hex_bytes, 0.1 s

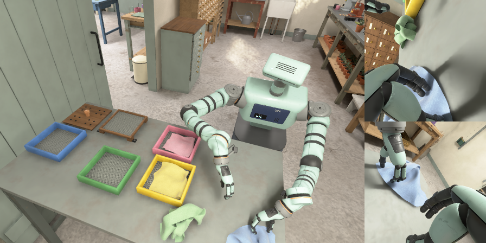R 207 750 489, 2 99 -11, 20 -11 -97, 40, tips 13 13 104, 18 66 105, 3 66 105. L 350 844 378, -3 95 -31, 100 4 4, 42, tips 11 -12 105, 18 -66 106, 4 -66 105. Base. Camera 858, 3 63 77, 100 -4 0

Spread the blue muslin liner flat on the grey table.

8137AA80181380681081880080080080080080080080080085D81D7F080084580279F80F7F97F97FE8077F2800800800800800800
